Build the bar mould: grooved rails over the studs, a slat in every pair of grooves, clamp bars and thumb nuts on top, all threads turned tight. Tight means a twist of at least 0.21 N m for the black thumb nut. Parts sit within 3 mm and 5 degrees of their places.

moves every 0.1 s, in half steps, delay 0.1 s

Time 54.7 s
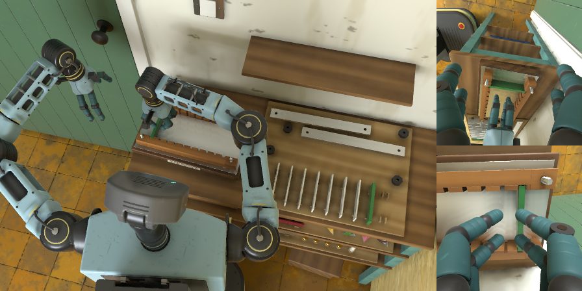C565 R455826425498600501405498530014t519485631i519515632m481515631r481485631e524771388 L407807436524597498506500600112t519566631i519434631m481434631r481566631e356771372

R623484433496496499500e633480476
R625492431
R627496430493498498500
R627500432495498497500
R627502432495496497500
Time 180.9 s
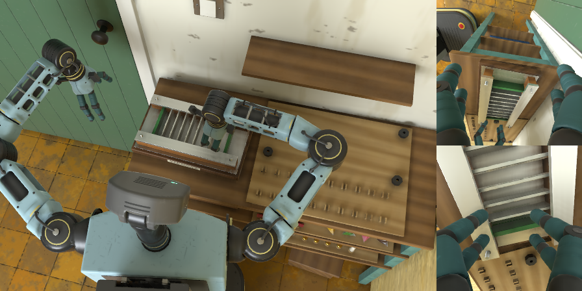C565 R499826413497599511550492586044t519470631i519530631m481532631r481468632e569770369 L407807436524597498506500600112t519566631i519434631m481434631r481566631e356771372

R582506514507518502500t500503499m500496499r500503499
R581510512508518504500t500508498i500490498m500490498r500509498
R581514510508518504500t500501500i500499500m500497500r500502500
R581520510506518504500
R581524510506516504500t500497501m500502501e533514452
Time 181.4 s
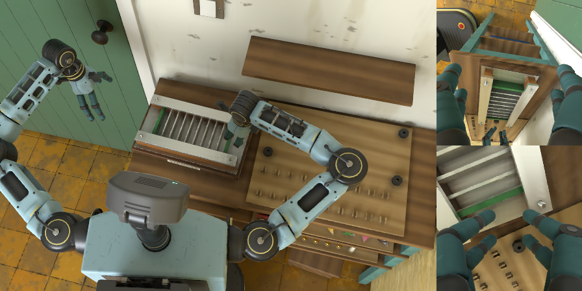C565 R517828416496599516562489578033t519475631i519524631m481525631r481475631e579774358 L407807436524597498506500600112t519566631i519434631m481434631r481566631e356771372

R579528510504516505500r500498500
R577528511504516505500m500501500
R577530511501516504500
R577530511499516504500
R576530514497516505500
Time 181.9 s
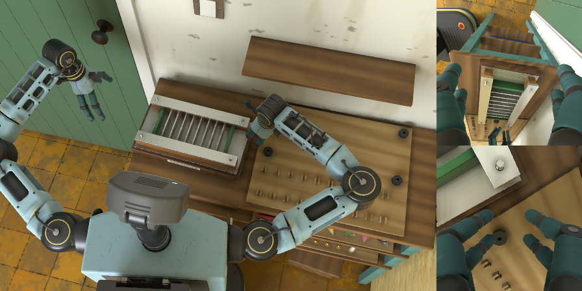C565 R534835419494598519571491570037t519473631i519527631m481527631r481473631e585778348 L407807436524597498506500600112t519566631i519434631m481434631r481566631e356770372

R576528515496516506500
R575526518493514504500
R574524520490514503500
R565518519490512503500
R551514515490510503500
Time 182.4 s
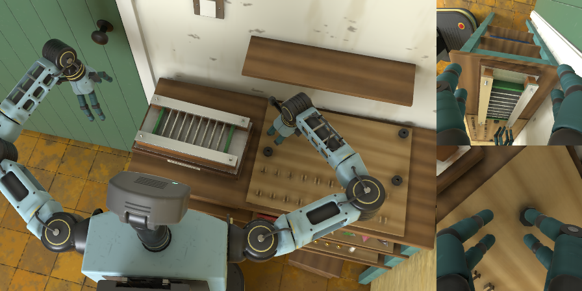C565 R549840423492599515578496563037t519473631i519527631m481527631r481473631e586780345 L407807436524597498506500600112t519566631i519434631m481434631r481566631e356770372

R532508509
R514502504
R502498499499502498500
hold
hold
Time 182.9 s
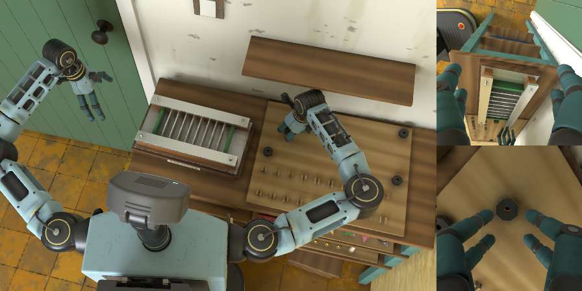C565 R556842425491599511581500559037t519473631i519527631m481527631r481473631e586780347 L407807436524597498506500600112t519566631i519434631m481434631r481566631e356770372

R497506497500504500500
R494514496500506500500
R495522497500506500500
R496524499t500506500i500494500m500494500r500506500
R497520499t500512500i500488500m500488500r500512500
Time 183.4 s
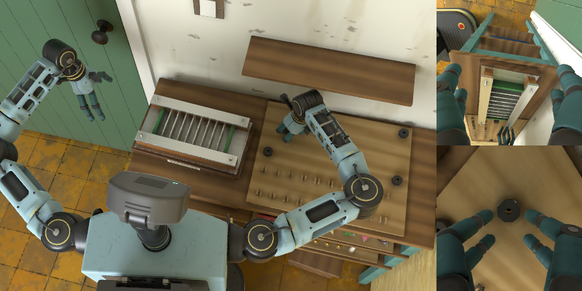C565 R555845425492599511583500556037t519473631i519527631m481527631r481473631e585781347 L407807436524597498506500600112t519566631i519434631m481434631r481566631e356770372

Rt500512500i500488500m500488500r500512500
R499504498t500501500i500497500m500497500r500503500
Rt500504497i500491496m500496497r500504497
Rt500509496i500483493m500490495r500510495
R499502498t500513495i500480491m500485493r500514493
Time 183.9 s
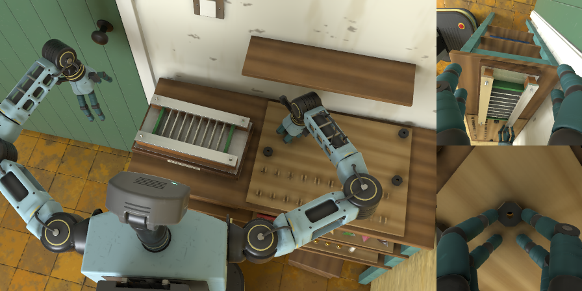C565 R554847425492599512583500556026t519480631i519522632m481517631r481483631e585781347 L407807436524597498506500600112t519566631i519434631m481434631r481566631e356770372

Ri500481492m500489495r500511495e497494503
R499498498t500514495i500479492m500492497r500507497
R497484497502500499500m500495499r500505499
R491468497504500499500
R468446493515502500500
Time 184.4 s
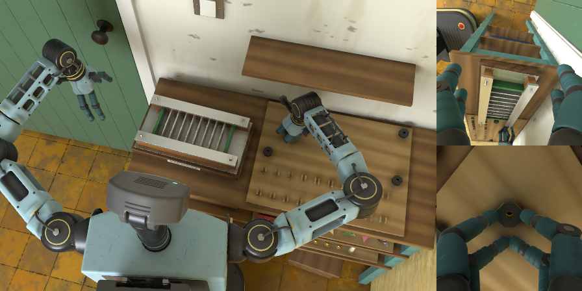C565 R554847425492599511583500556024t519480631i519520631m481506626r481493626e585781347 L407807436524597498506500600112t519566631i519434631m481434631r481566631e356770372

R439432494523502501500
R411430499526502502500
R391432508524500503500
R379440516516500503500e476474550
R375446523
